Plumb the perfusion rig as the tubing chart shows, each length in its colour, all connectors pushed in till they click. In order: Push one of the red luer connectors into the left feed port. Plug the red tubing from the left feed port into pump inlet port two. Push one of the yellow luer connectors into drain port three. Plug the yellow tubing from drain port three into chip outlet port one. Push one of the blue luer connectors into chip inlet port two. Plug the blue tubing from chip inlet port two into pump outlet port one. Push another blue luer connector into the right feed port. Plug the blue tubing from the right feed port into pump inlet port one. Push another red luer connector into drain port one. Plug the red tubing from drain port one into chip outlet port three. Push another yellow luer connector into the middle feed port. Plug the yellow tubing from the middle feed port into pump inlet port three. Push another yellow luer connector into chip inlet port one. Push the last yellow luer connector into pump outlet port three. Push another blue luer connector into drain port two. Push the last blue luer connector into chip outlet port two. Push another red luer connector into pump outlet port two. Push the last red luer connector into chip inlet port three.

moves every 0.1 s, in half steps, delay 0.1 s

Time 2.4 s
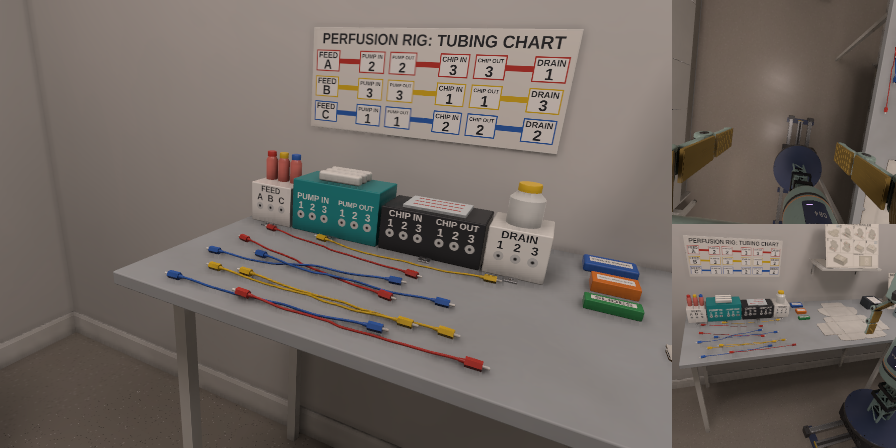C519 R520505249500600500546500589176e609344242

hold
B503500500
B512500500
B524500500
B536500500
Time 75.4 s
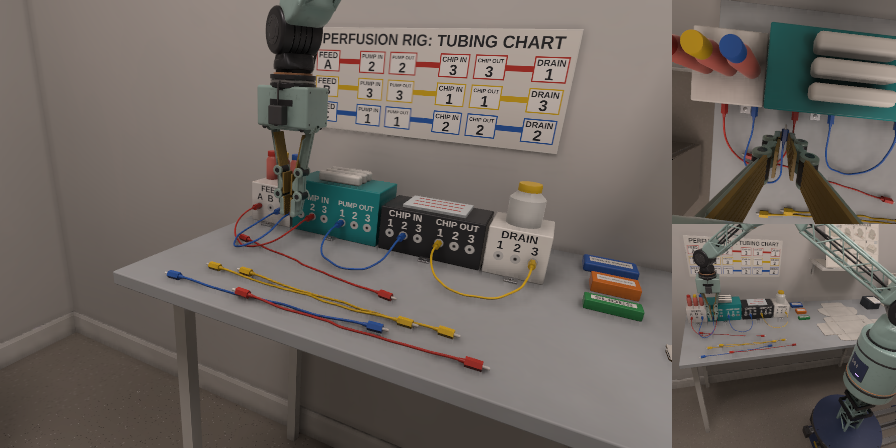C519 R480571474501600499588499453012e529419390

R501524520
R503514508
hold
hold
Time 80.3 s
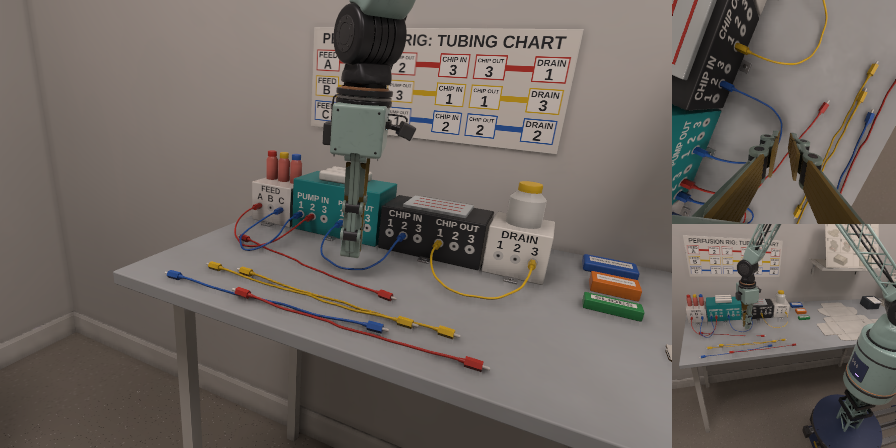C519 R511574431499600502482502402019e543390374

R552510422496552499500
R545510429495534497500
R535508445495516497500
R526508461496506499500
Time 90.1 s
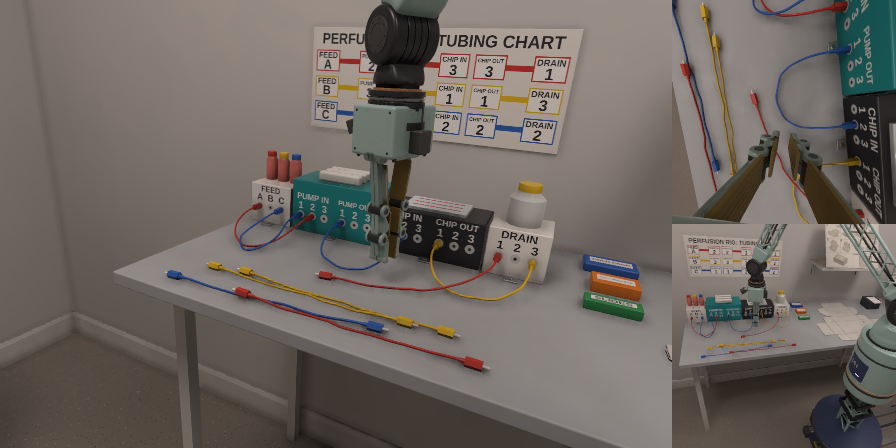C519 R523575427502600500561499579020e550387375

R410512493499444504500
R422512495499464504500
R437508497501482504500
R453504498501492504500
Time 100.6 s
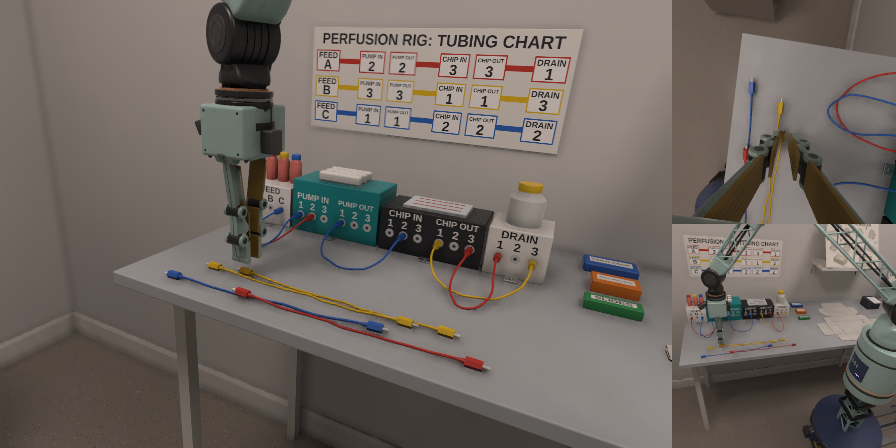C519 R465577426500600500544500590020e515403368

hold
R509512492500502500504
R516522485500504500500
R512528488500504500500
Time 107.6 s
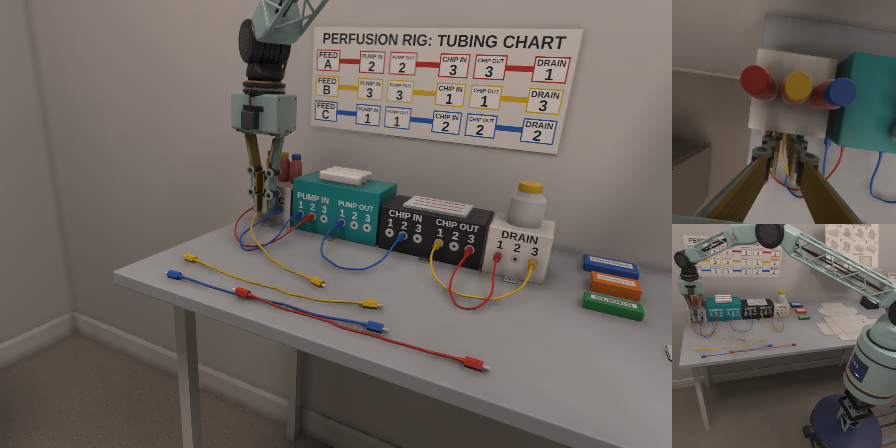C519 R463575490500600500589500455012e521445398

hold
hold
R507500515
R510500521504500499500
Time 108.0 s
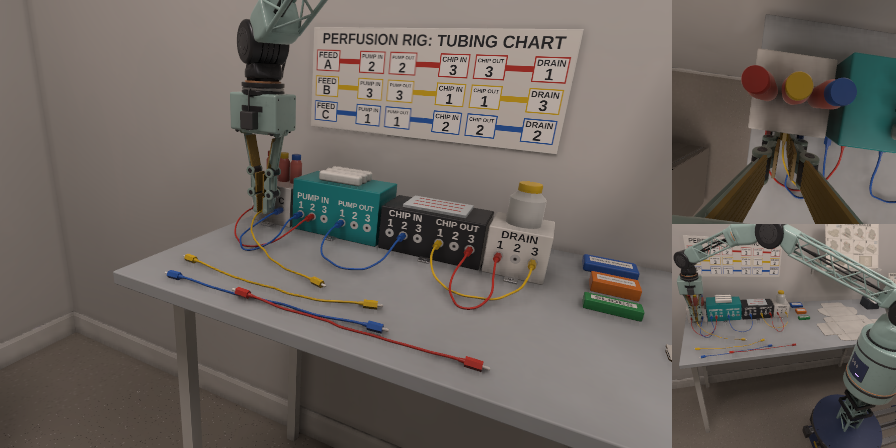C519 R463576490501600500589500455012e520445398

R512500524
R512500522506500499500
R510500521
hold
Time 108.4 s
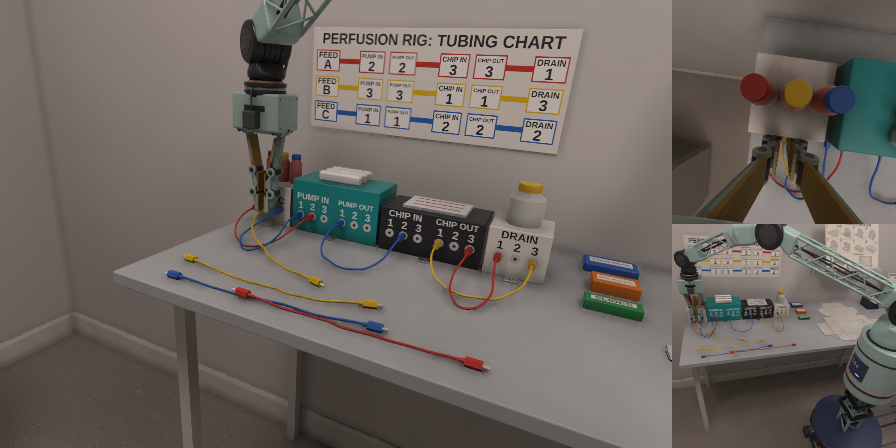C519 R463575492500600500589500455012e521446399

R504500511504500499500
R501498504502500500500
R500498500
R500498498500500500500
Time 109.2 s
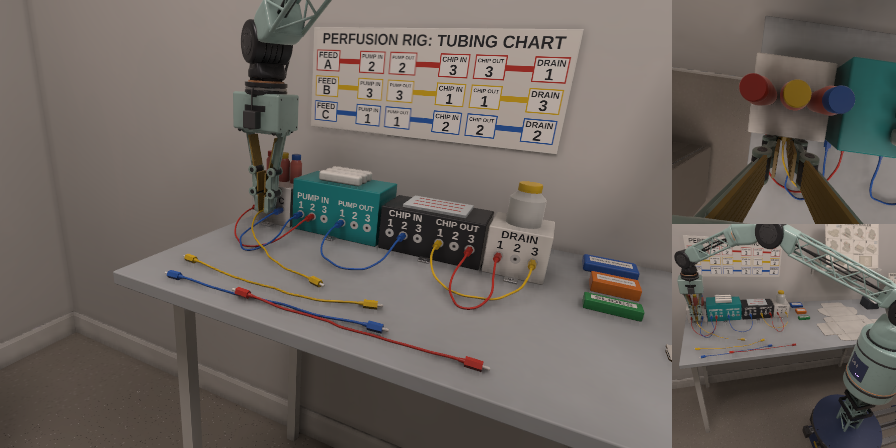C519 R463575492499600500589500455012e521445399

R500498498500500500507
hold
hold
R499492494
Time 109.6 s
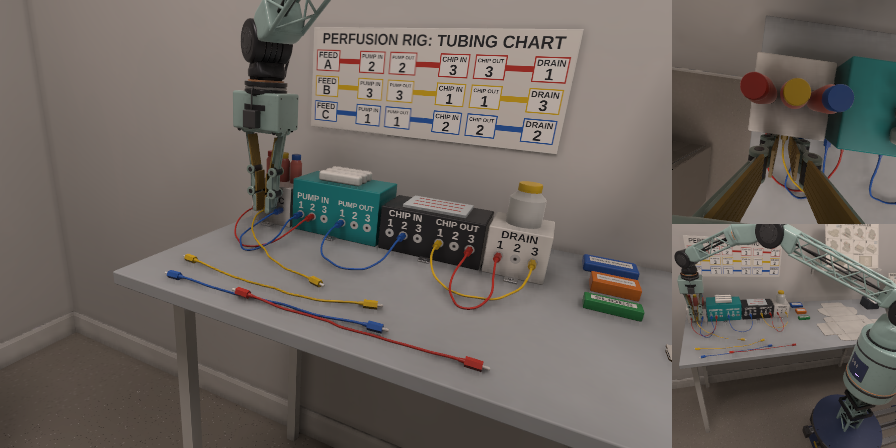C519 R463575491499600500589501455019e521445399

R495474485
R503466461500510500500
R520474430500526498500
R539492408500548498500
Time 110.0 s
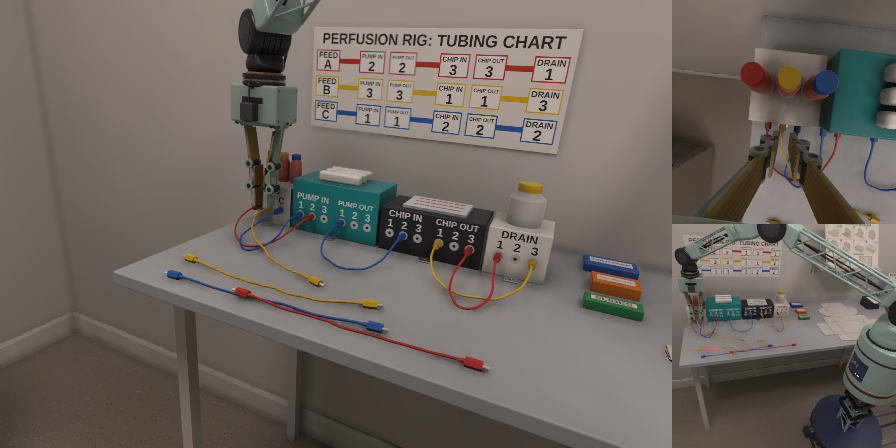C519 R464571486499600500587501451019e521439396

R546500405498568500500
R549506406498582500500
R546508411496584499500
R542510412496584499500
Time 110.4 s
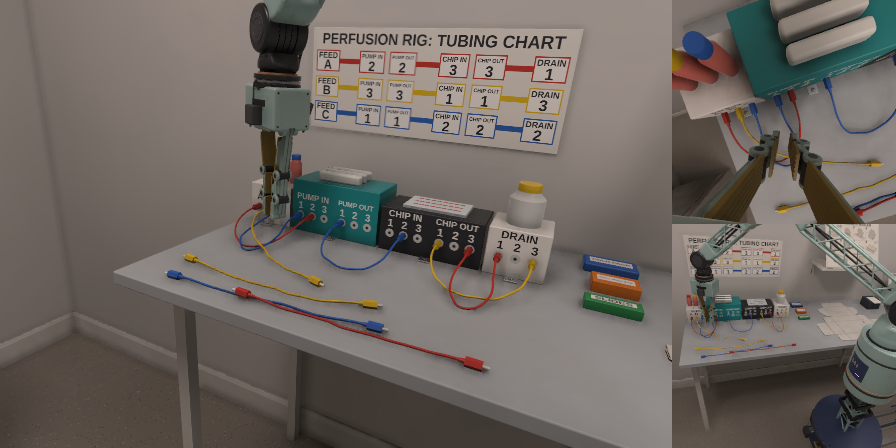C519 R473571466499600502553502415019e525418387

R542510416496582499500
R544512411496582499500
R542510412496582499500
R542512414495582497500
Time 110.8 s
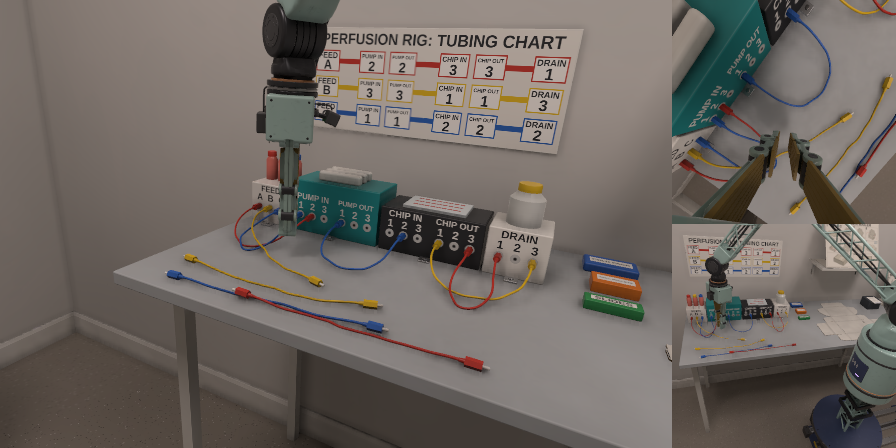C519 R482573448499600502496502400019e528405379

R542510416493580497500
R542512416496574499500
R541510420496562499500
R536510425496542499500
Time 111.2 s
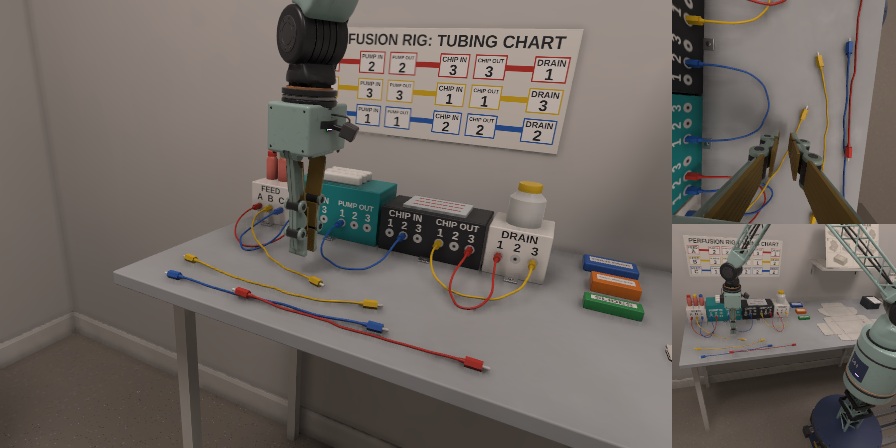C519 R491576431499600502444501417019e530396373

R530508440496524499500
R523506455
R514504473
R506502489
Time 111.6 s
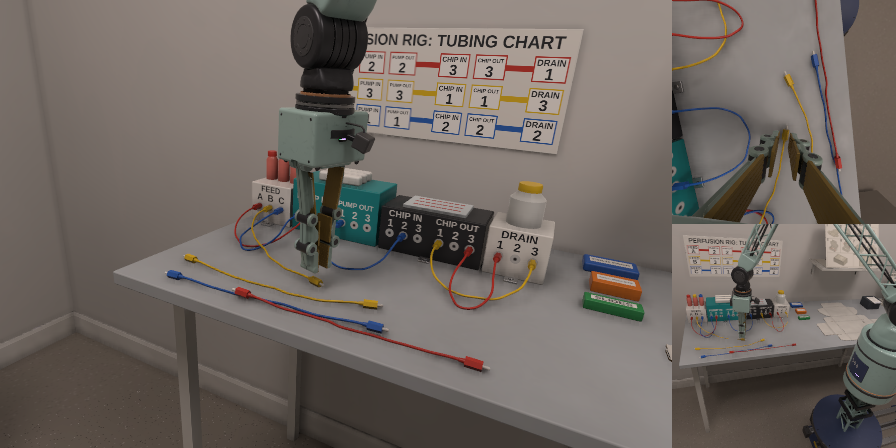C519 R496577419499600501432500427019e532391369

R501500496
R500500500498500498500
hold
hold
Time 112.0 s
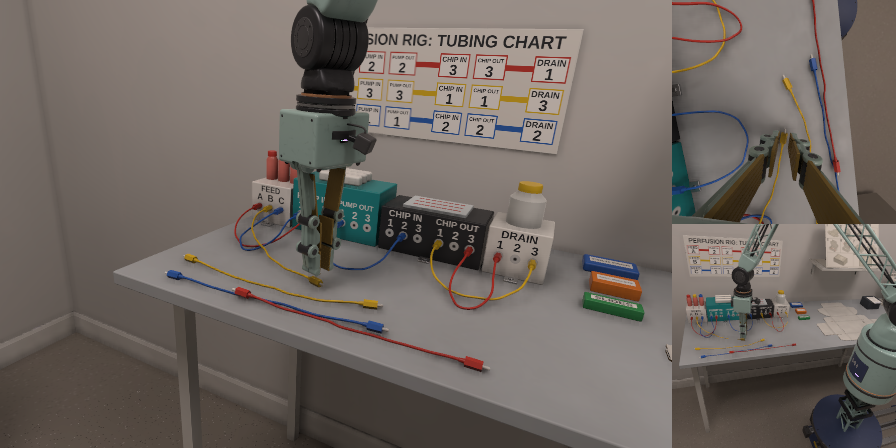C519 R497577418500600500432500427019e531391369

R493508507500494500511
R486518513500488500500
R484528515500486500500
R490530510500488500500
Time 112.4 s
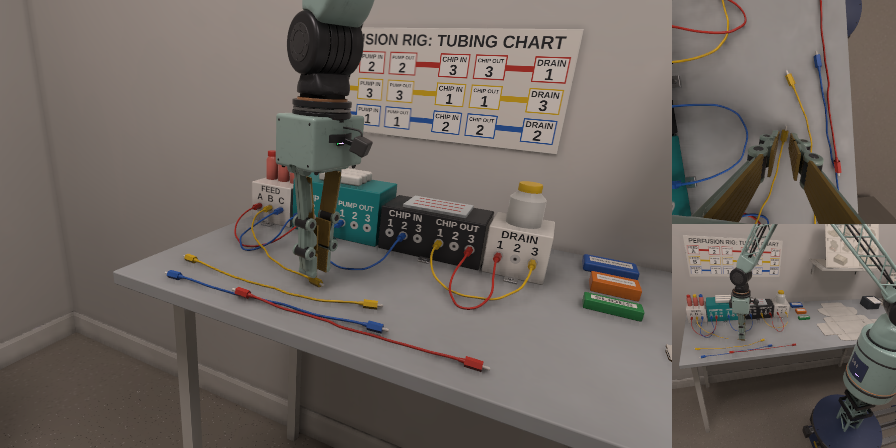C519 R495580420500600500436500423027e530393370

R495526505500492500500
R498520502
hold
hold
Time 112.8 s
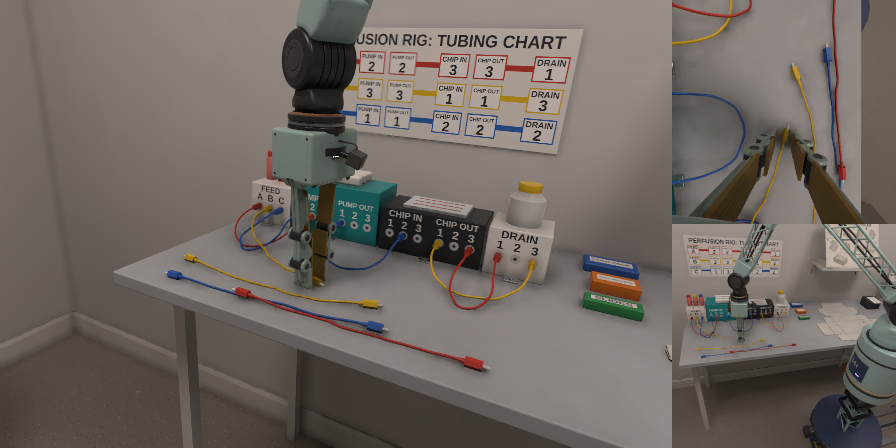C519 R494584421500600499440500420030e528398373

hold
R500504498500500500490
R500504500500500500490
R500504500500500500490
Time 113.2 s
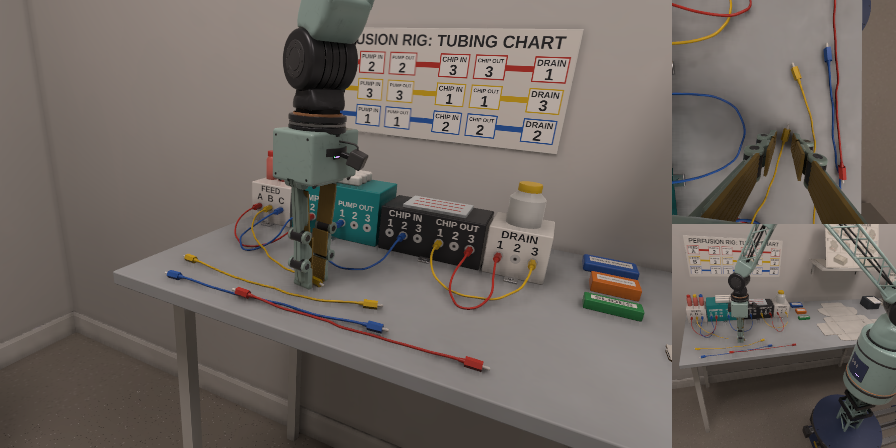C519 R494584421500600500440500420030e528398373

R500502500500500500475
hold
hold
hold
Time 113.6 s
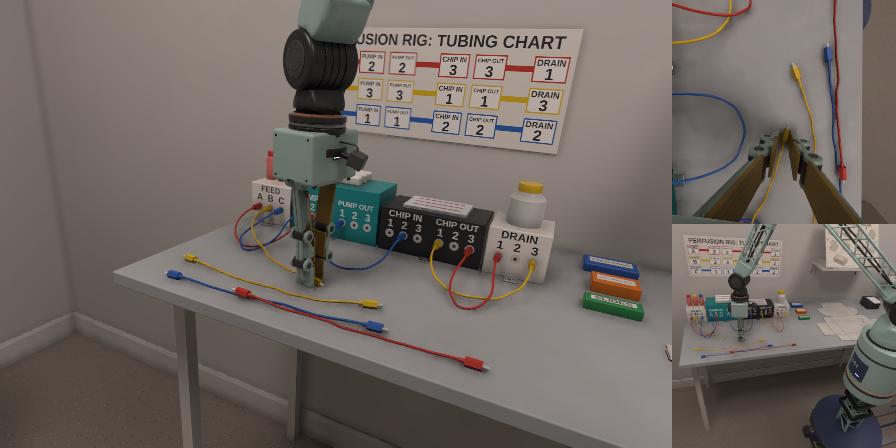C519 R494585421500600500440500420020e528398373

hold
hold
hold
R500498502
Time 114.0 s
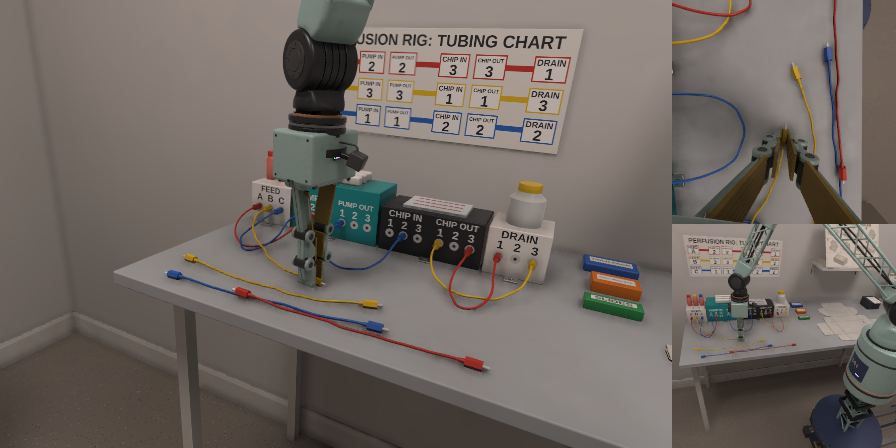C519 R494585421500600500440500420011e528398373

R500482510500498500500
R498466525500490500500
R498460545500466500500
R497468563500442500500
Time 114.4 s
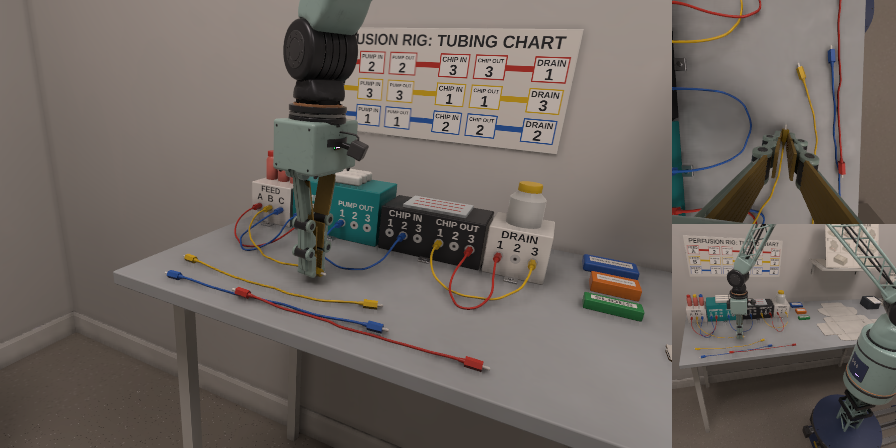C519 R494580424500600500444500417011e529396372

R498476571500426500500
R498482569500422500500
R497488565502420500500
R497488565502420502500
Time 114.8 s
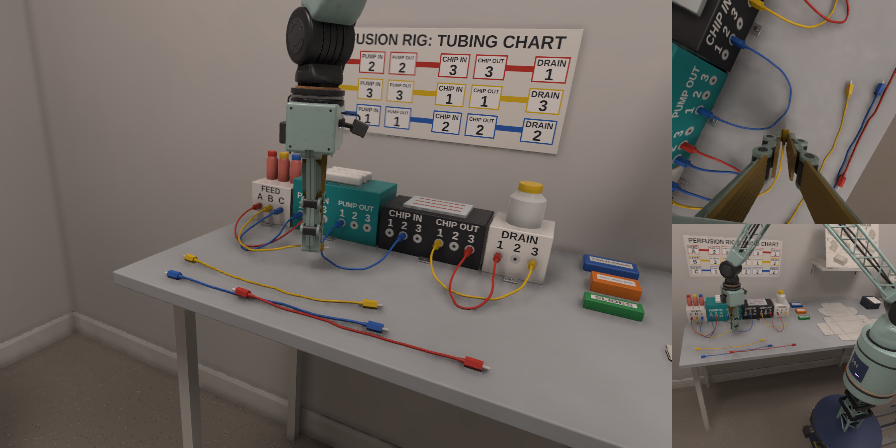C519 R493575438500600499494499400011e532398376

R497488563502420502500
R497488563502422502500
R495490564502422502500
R497486567502420502500
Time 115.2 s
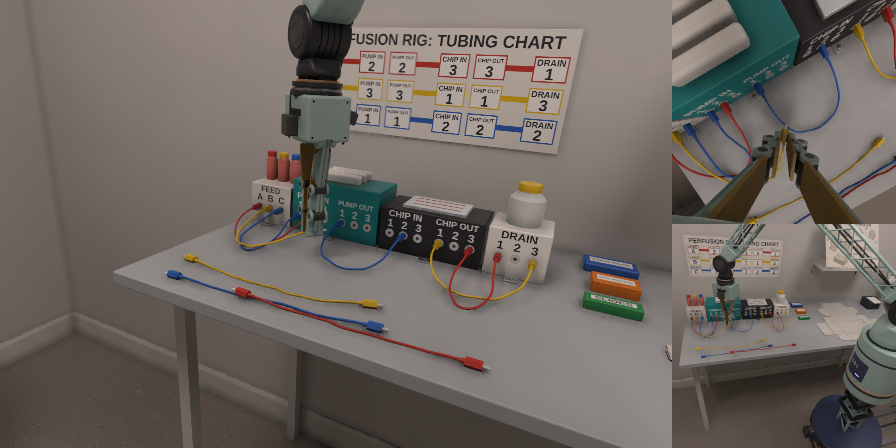C519 R492573451500600499549499413011e534403381

R498488569502420502500
R499500567502434500500
R502514560504454499500
R506528546504474501500
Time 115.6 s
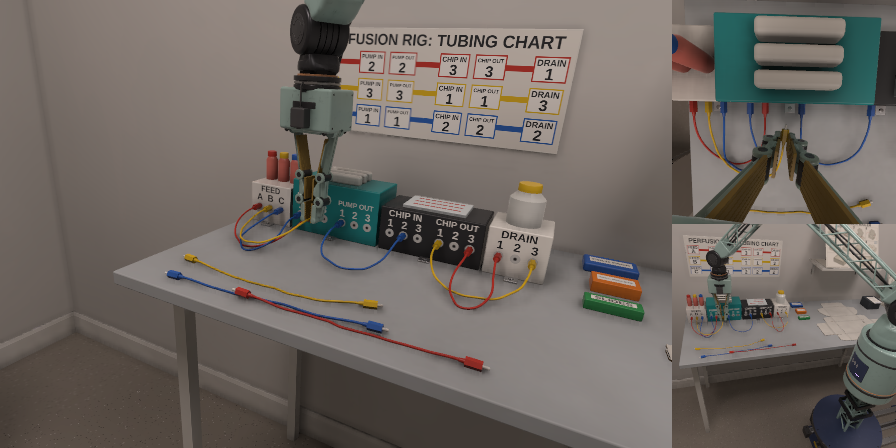C519 R492571464500600498583499445011e535409387

R507530527
R504522513
hold
hold
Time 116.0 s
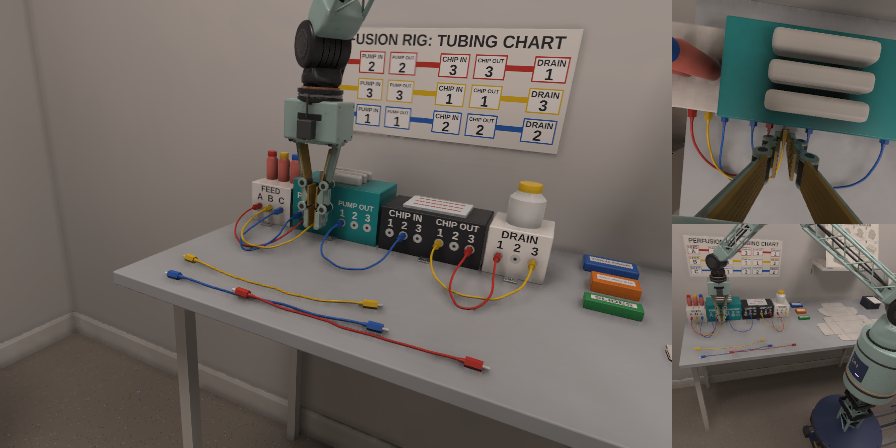C519 R493577471500600500589500455011e536415392

hold
R503502506
R506502511
R507500515
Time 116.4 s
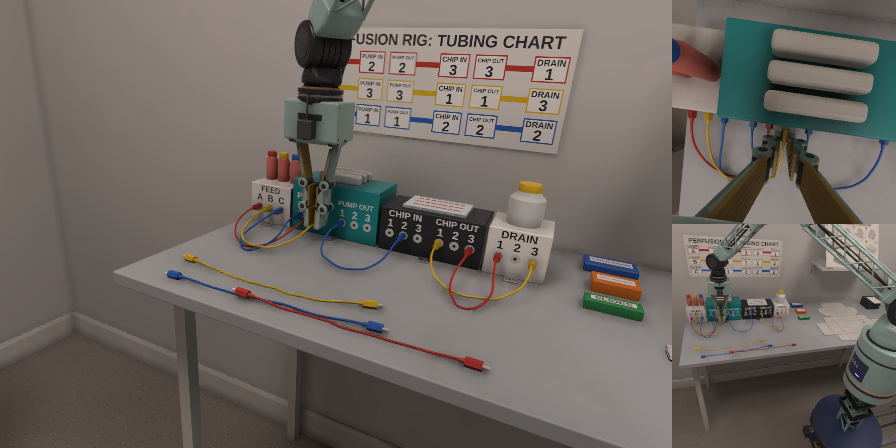C519 R493576471500600500589500455011e536415391

R506500513
R506500511
R506502509502500498500
R506502511
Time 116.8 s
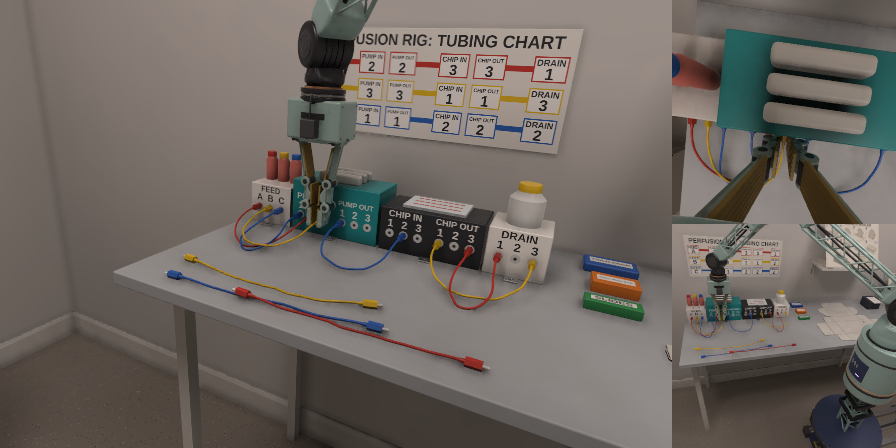C519 R494576474500600500589500455011e537416393

R506502513504500497500
hold
hold
R509502517504500499500
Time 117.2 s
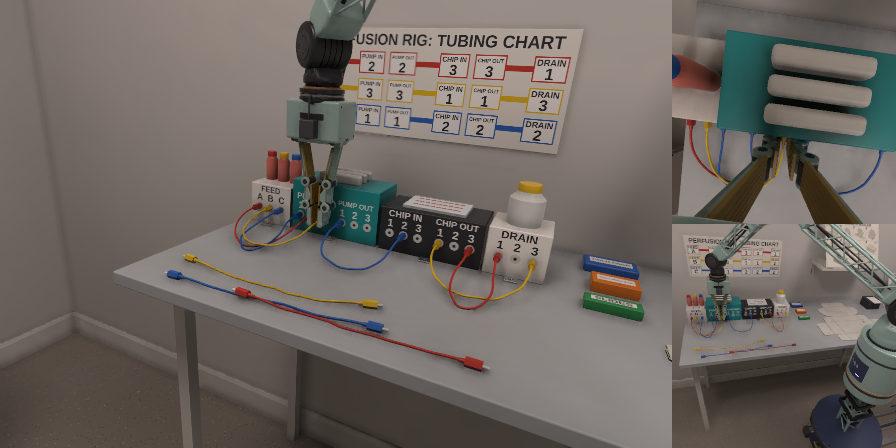C519 R495576474501600500589500455011e536417393

R512502522
R513502526506500499500
R513502528
hold
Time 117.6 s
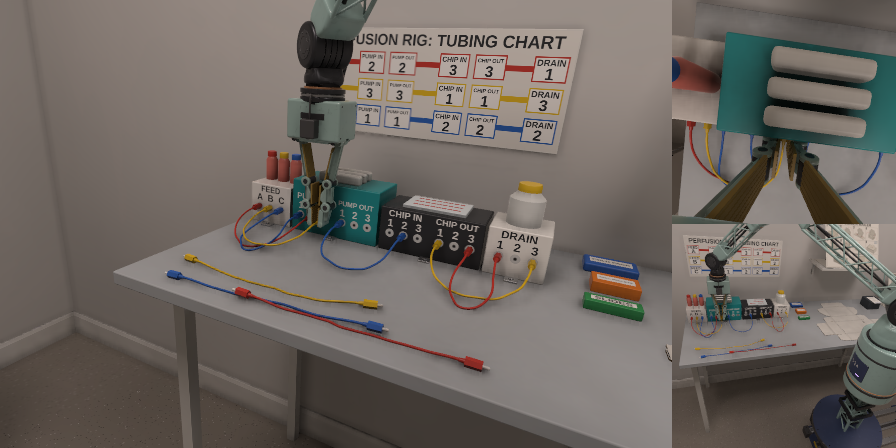C519 R495576474501600500589500455011e537417393

hold
R507500515504500499500
R503500506502500500500
R500500500500500500500
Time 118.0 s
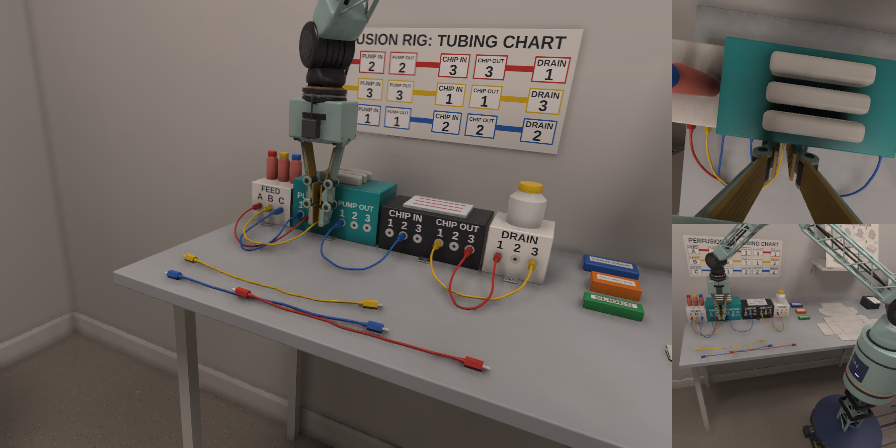C519 R495576475500600500589500455011e537417394

R500500498
R502500498
hold
hold
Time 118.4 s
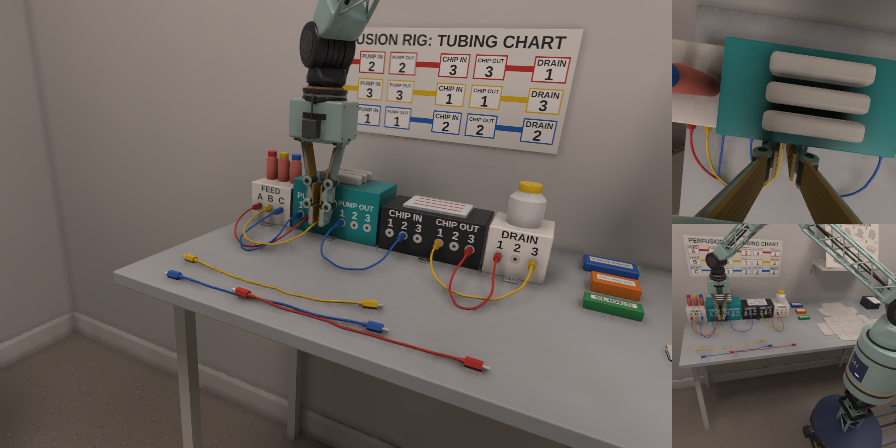C519 R495576475500600500589500455011e537417394

R502500498498500500510
R499500496498500500508
hold
hold
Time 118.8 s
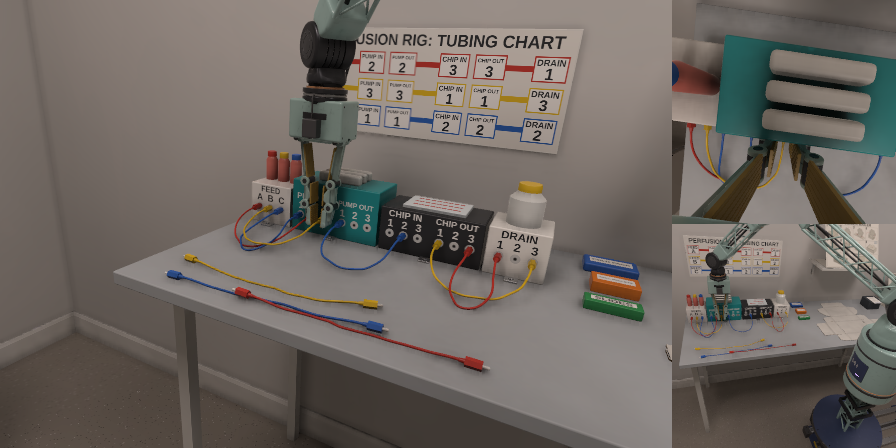C519 R495576475500600500589500455022e537417394

R499490496
R496470487
R501462461500508500500
R516474426500522500500
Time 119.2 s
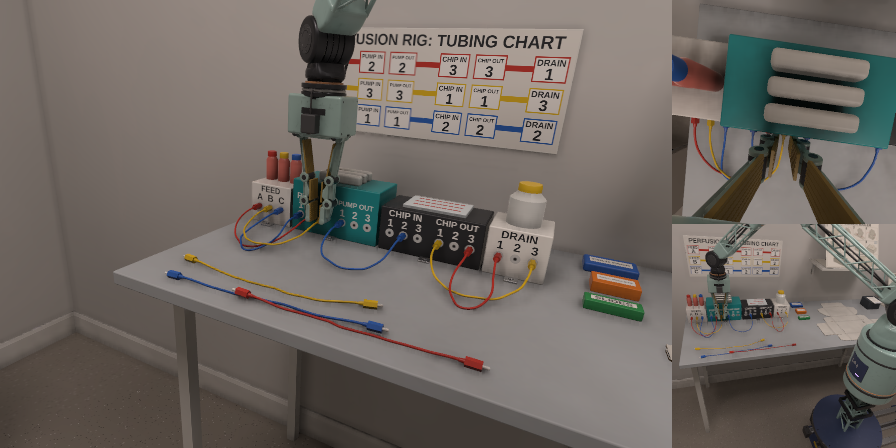C519 R494573473500600500589500455019e537415392

R531496397500540500500
R538506382500560500500
R543510375498574498500
R545512373496578499500
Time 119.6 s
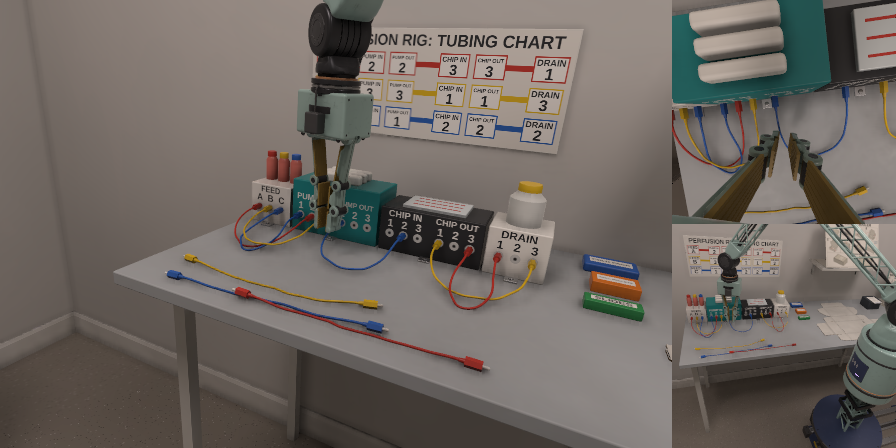C519 R501572452499600502569502428019e539401383

R545514374496578499500
R545514374496578499500
R542514379494574499500
R538512388494566499500
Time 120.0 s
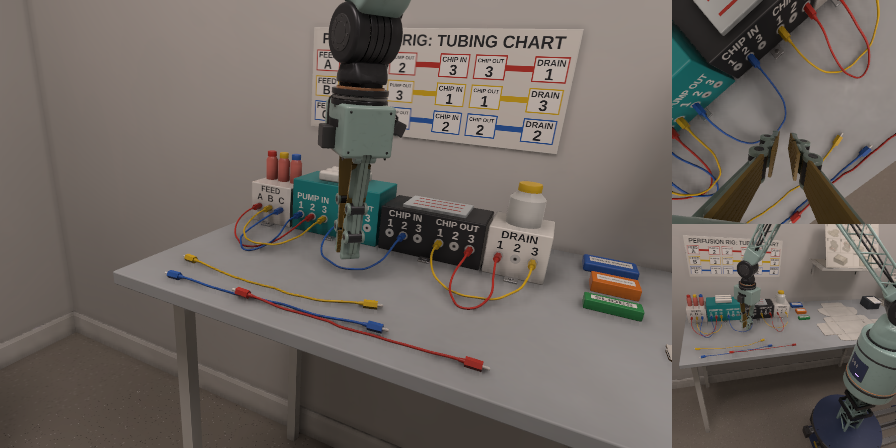C519 R510574426499600503520503402019e541389373

R534512401493552497500
R530510414493534497500
R525510433495518497500
R518506452
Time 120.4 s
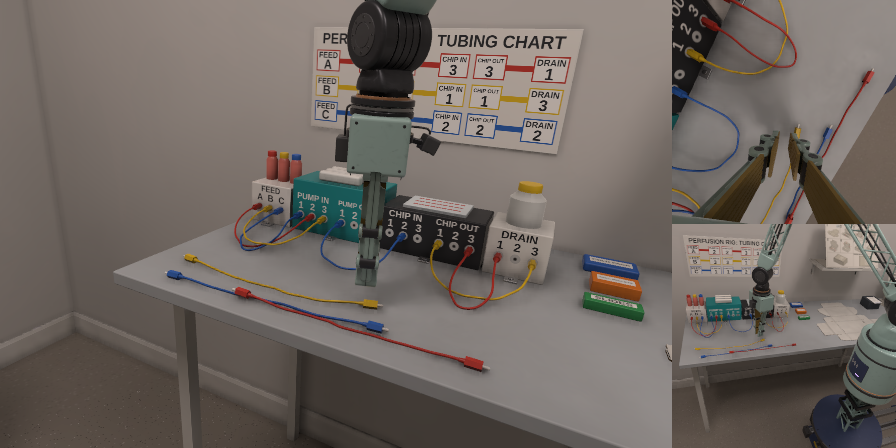C519 R516576408499600502489502401019e541383367

R509504470496502499500
hold
hold
R500500500
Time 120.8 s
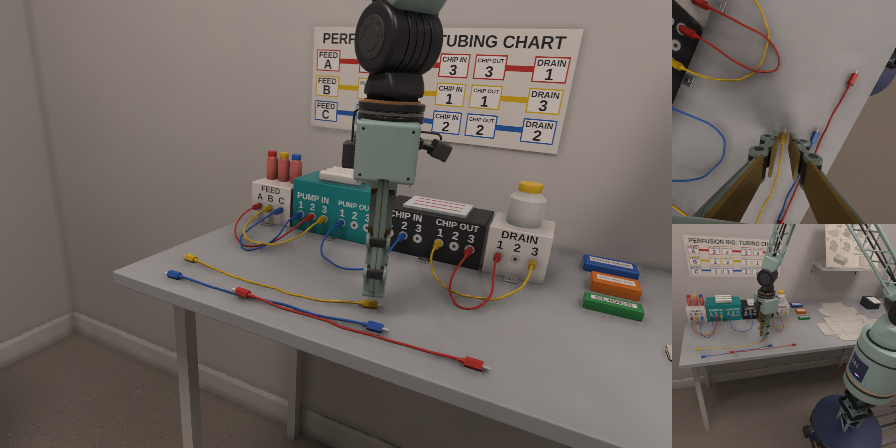C519 R519577401500600501485501401019e541382365

hold
R492508501500500500507
R480524503500502500500
R476536504500504500500
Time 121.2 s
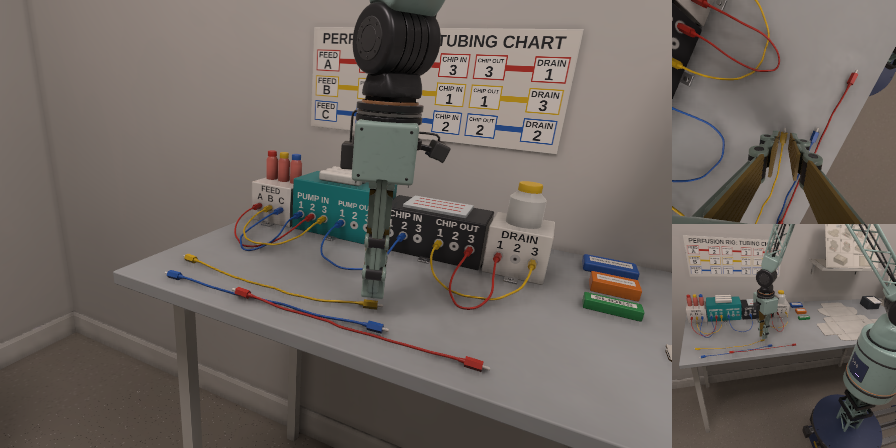C519 R518578401500600500485500401020e541383366

R486536502
R496526501
R500512500
hold
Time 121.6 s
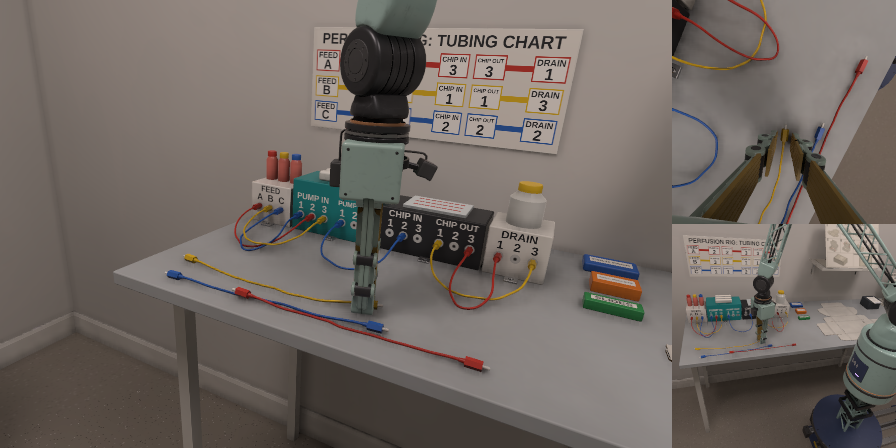C519 R515584401500600500484500401026e536388369

hold
R500504500500500500490
R500504500500500500490
R500504500500500500490
hold
R502502500500500500483
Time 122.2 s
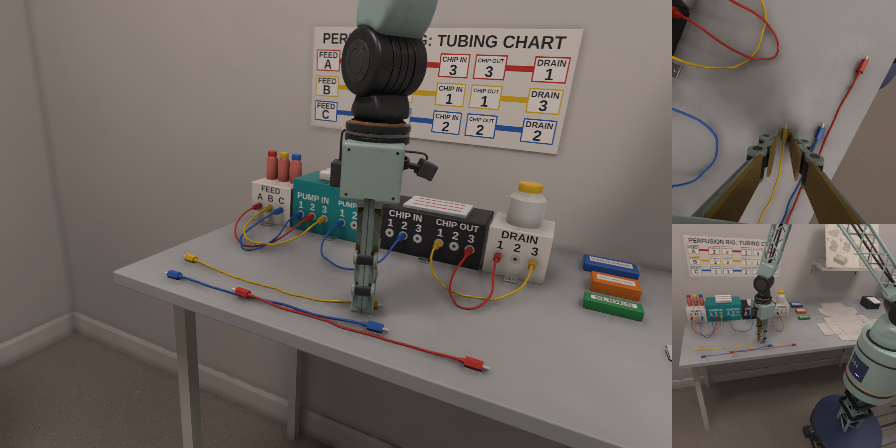C519 R515585401500600500484500401017e536388369

hold
hold
hold
hold
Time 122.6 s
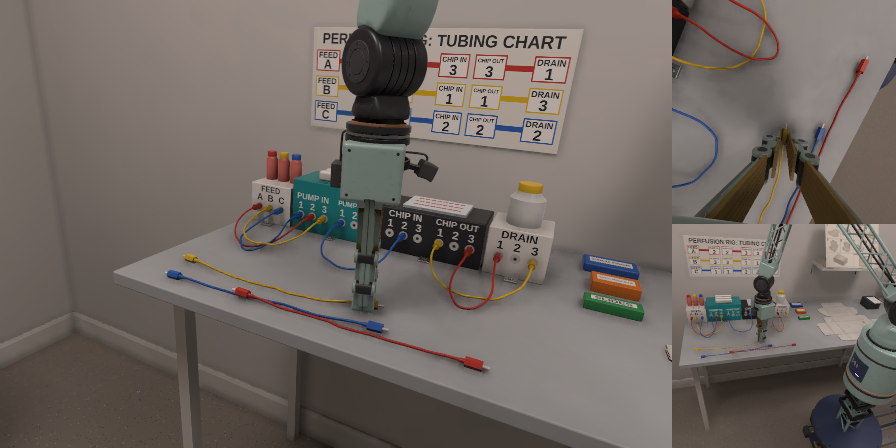C519 R516585401500600500484500401012e536388369

hold
R501492506
R503474516500498500500
R508462537500484500500
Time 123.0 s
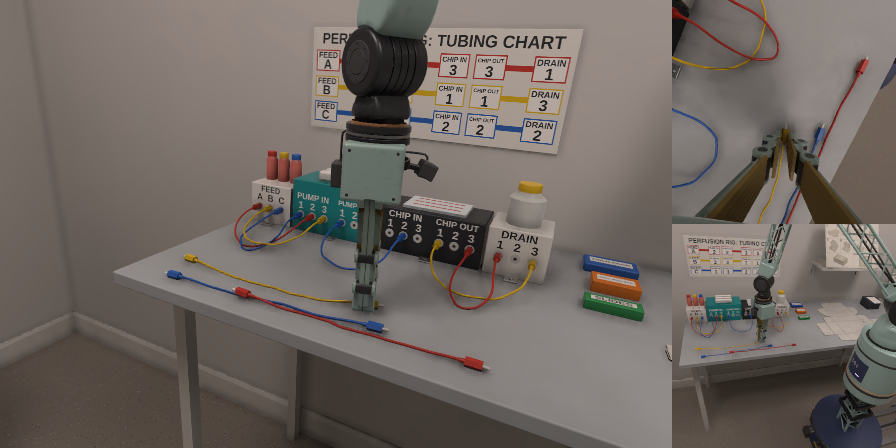C519 R516584402500600500484500401011e537388369

R515460564500460500500
R519468584498440500500
R520476590500430500500
R518482590502426500500
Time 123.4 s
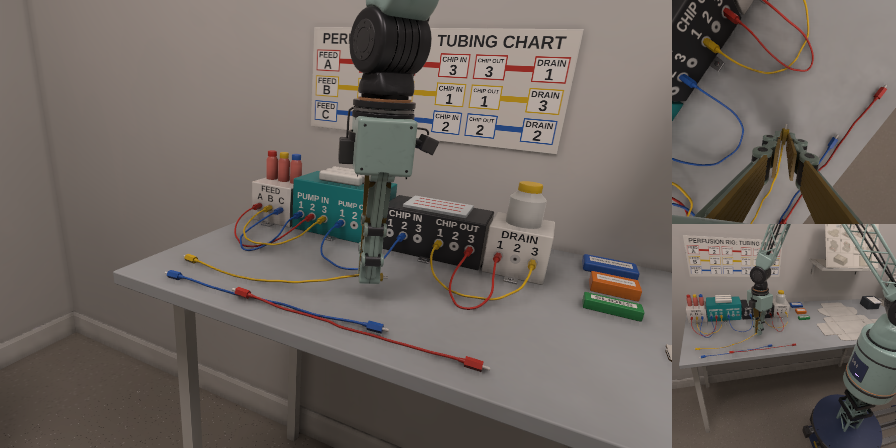C519 R518577413500600499509499400011e544385370

R519484588504424499500
R519484588504424499500
R519484588504426499500
R520484590504426499500
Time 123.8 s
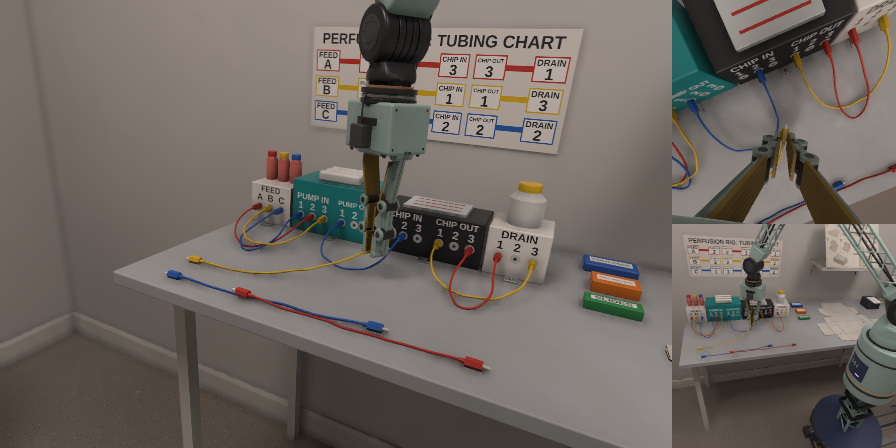C519 R522573432500600499559499419011e549388376

R520494582502438500500
R518510572502458500500
R515526554504478501500
R512532532
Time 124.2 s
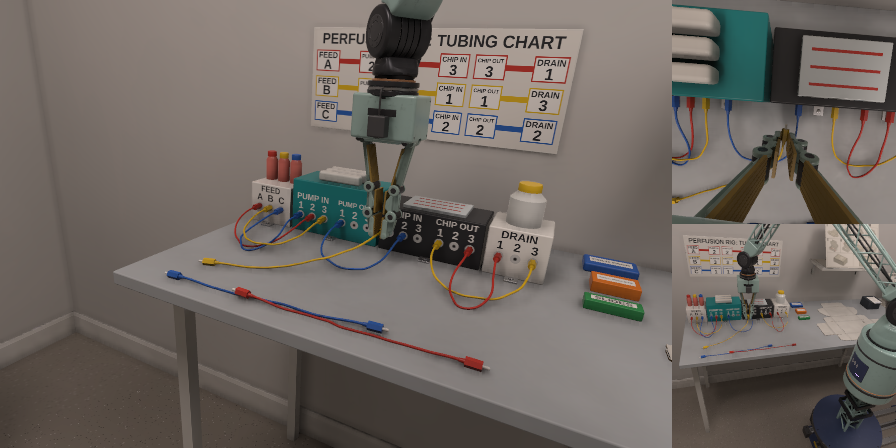C519 R526572449500600498587499451011e554394383

R506524513
R503512504
hold
hold
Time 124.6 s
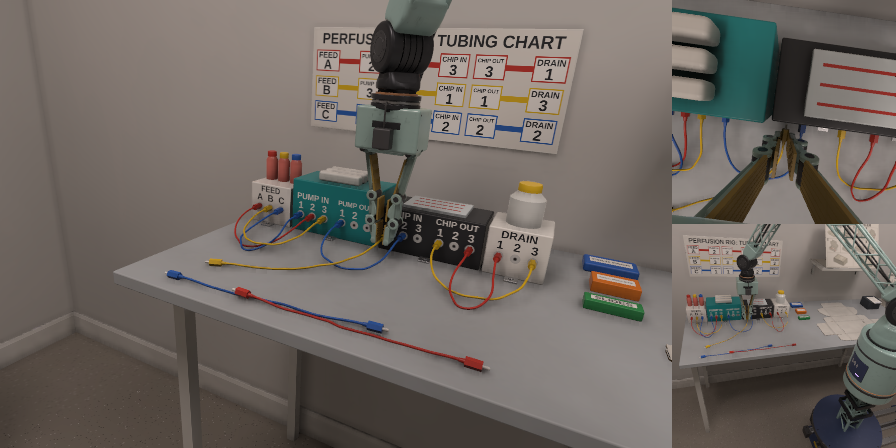C519 R528577453500600500589500455011e554398387

hold
R503500506
R506500511
R506500513
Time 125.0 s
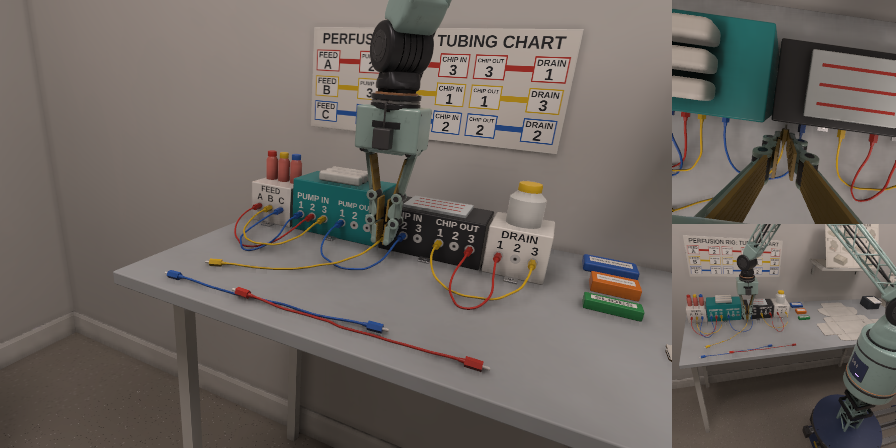C519 R528576453500600500589500455011e554398387

R506500511
R506500511
R506500511502500498500
R506502511504500497500
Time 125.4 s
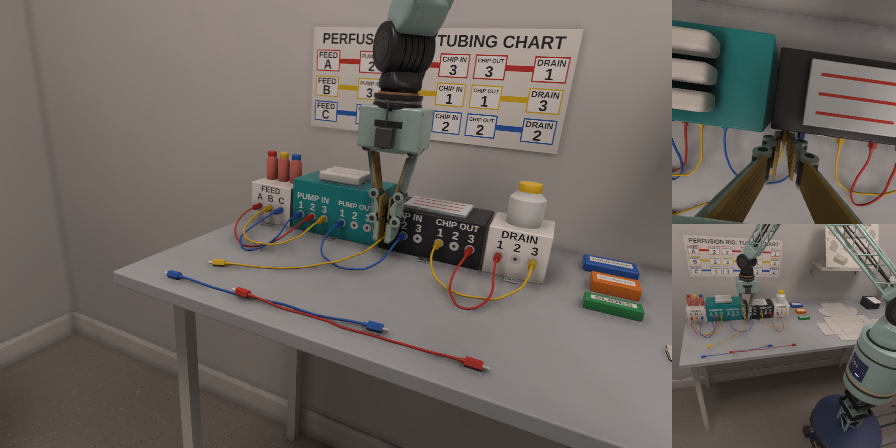C519 R529576456499600500589500455011e556399388

R506502513
hold
hold
hold
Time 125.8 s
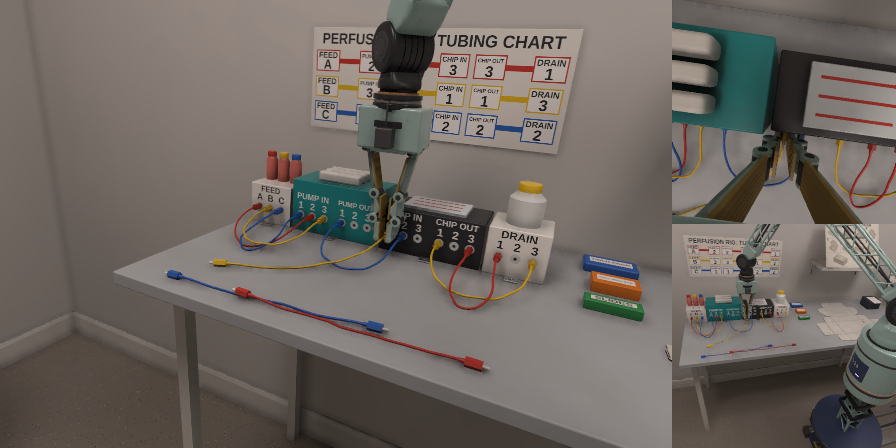C519 R529576456500600500589500455011e555399388

R509502517504500497500
R512502522506500497500
R513502526
R513502528
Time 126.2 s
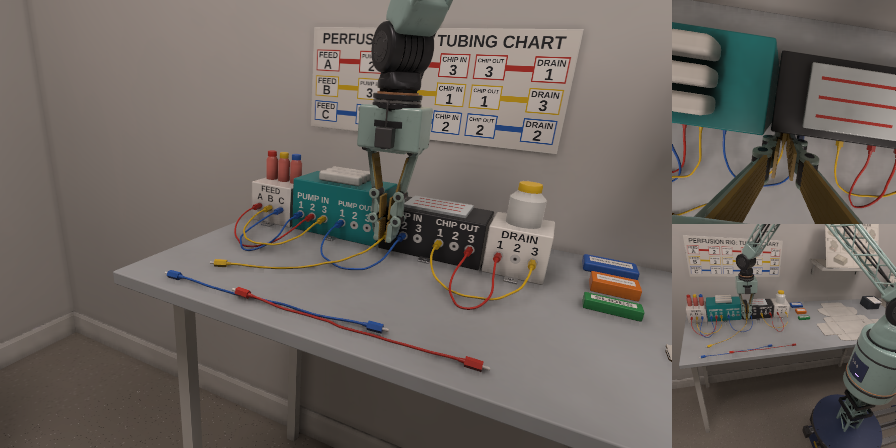C519 R529576457501600500589500455011e555399389

R513502528
R510500521
R506500513
R503500506504500499500
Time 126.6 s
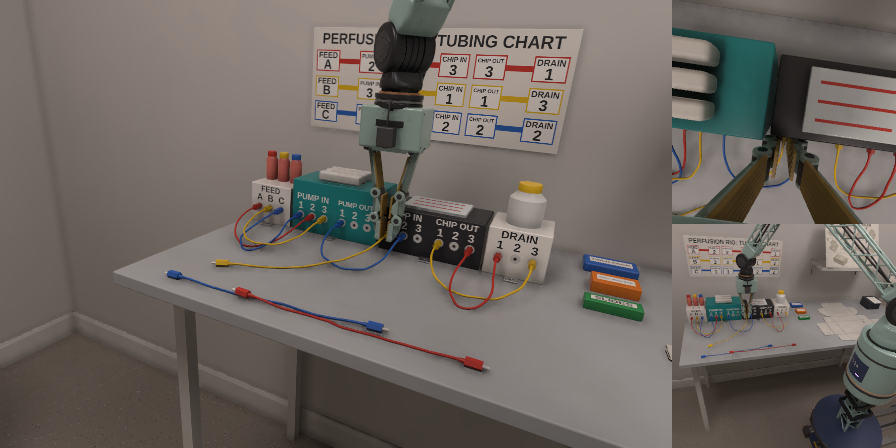C519 R530576458500600500589500455011e556400389

R500500502502500500500
R500498498500500500500
hold
hold
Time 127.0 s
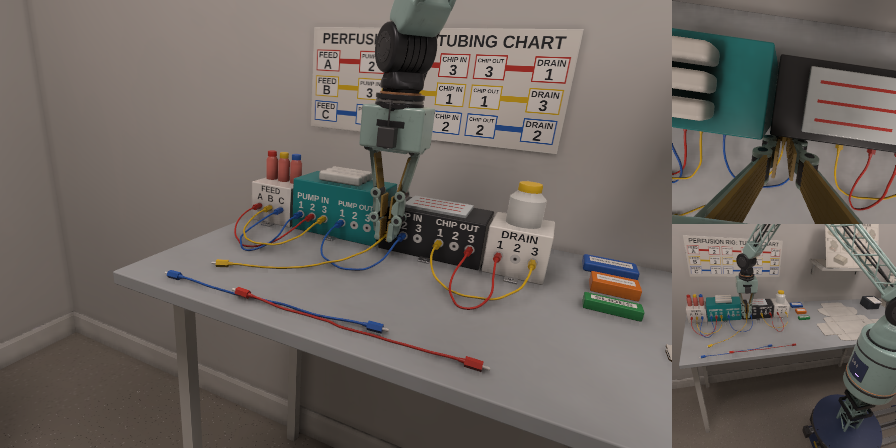C519 R530576458499600500589501455011e556399389

R502498498500502498510
R502498498500502498508
hold
R500500500500500500500
